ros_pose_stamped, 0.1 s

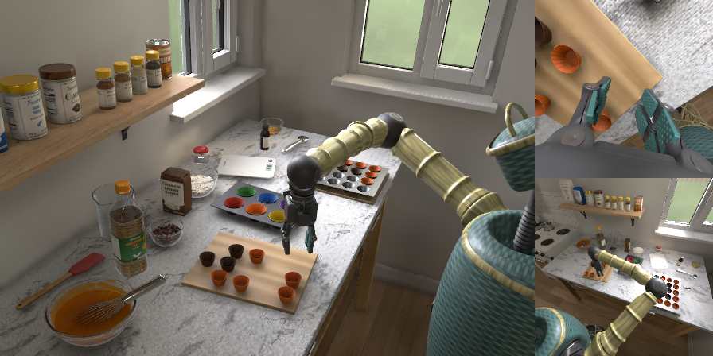R 577 98 83, 0 0 -100, -73 -69 0, 52. Base. Camera 18 1096 913, 49 -73 -48, -82 -57 4
pose: {position: {x: 0.5771, y: 0.0982, z: 0.0830}, orientation: {x: -0.918, y: 0.396, z: -0.001, w: 0.000}}
gripper: {position: 0.0522}
base: {forward: 0.0000, left: 0.0000, turn_left: 0.000}

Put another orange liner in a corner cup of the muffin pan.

pose: {position: {x: 0.5503, y: 0.1526, z: 0.0829}, orientation: {x: -0.922, y: 0.388, z: -0.001, w: 0.001}}
base: {forward: 0.0001, left: 0.0000, turn_left: 0.000}
